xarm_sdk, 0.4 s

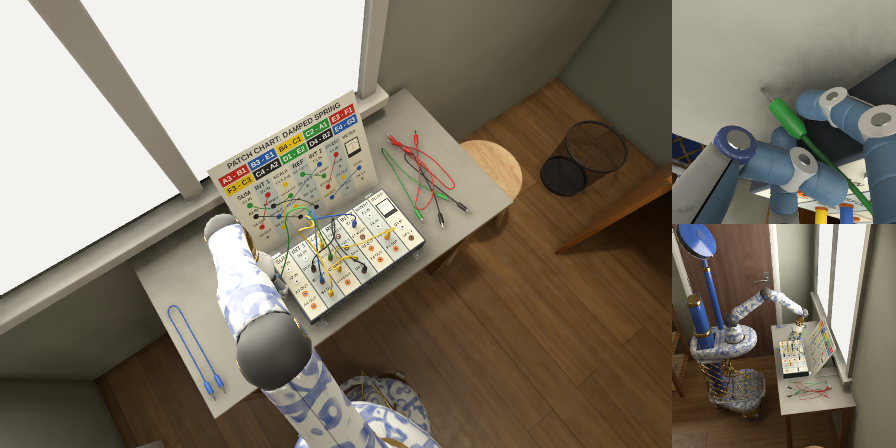R 517 -26 29, -36 -7 -93, 6 -100 5, 27, tips 0 28 102, 15 9 146, -15 9 146. Base. Camera 264 -21 995, 30 -22 -93, -58 -81 1
arm.set_servo_cartesian([516.9, -26.2, 29.5, 177.1, 21.6, 2.6])
arm.set_gripper_position(159)
arm.move_thumb(0.0, 28.4, 102.2)
arm.move_index(15.3, 9.0, 146.5)
arm.move_middle(-15.4, 8.7, 146.4)
base.move(0.0, 0.0, 0.0)

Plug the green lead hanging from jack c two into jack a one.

arm.set_servo_cartesian([516.9, -26.1, 29.6, 177.1, 21.5, 2.6])
arm.set_gripper_position(101)
arm.move_thumb(0.0, 28.2, 102.0)
arm.move_index(-11.4, -6.3, 129.4)
arm.move_middle(10.8, -6.4, 129.3)
base.move(0.0, 0.1, 0.0)
